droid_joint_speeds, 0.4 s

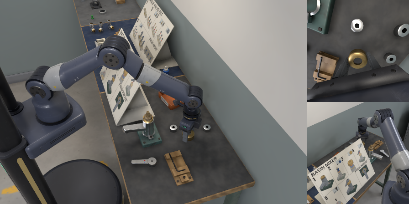R joints 55 65 50 0 65 22, 408 -498 924, 0 1 -100, 97 23 0, 53. Torso joints 581. Base. Camera -256 -941 1870, 51 51 -69, 70 -72 -1

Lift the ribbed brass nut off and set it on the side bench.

[0.00, 0.11, -0.02, 0.00, -0.10, 0.03, 0.61, 0.000, 0.000, 0.000, 0.000]
